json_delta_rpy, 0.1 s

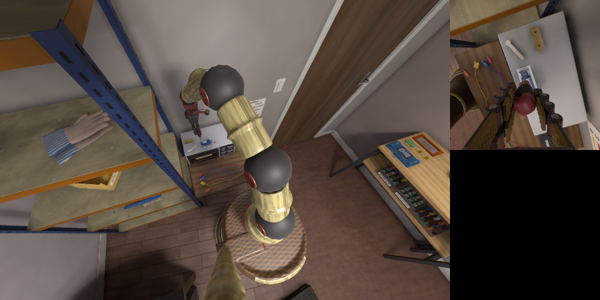R 657 161 205, 0 -1 -100, 96 -27 0, 29. Base. Camera 41 173 1004, 46 -15 -87, -30 -95 0

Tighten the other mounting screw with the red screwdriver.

{"arm": {"position": {"x": 0.5, "y": 0.2, "z": -0.1}, "rotation": {"roll": 0.0, "pitch": 0.2, "yaw": -12.2}, "grip": 0.15}}
